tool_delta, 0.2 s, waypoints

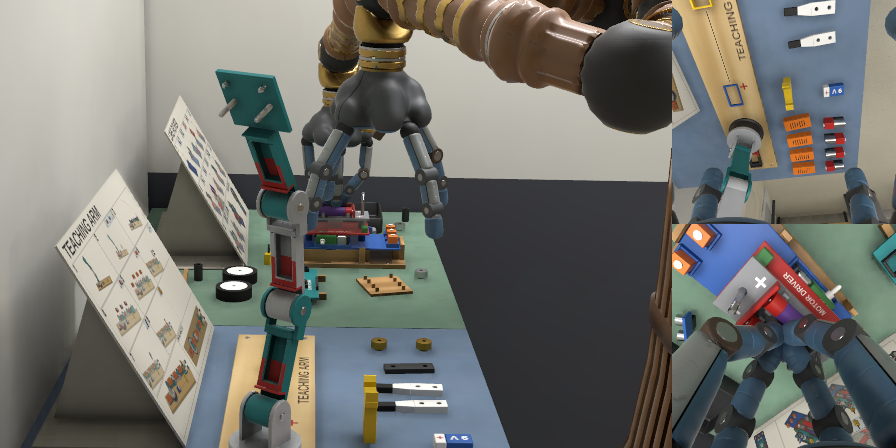R 12 526 2105, 0 100 0, -100 0 -2, 1, tips 0 -11 178, 11 -2 179, 0 10 178, -11 -1 179. L 62 365 1417, 0 100 0, 79 0 61, 195, tips 0 110 179, 110 0 179, 0 -110 179, -110 0 179. Base. Camera 652, 1 27 96, 100 -2 0

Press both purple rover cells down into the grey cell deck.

R499500500500500500499t500502499i497500498m499496498r503499499 L501500500 B500500500
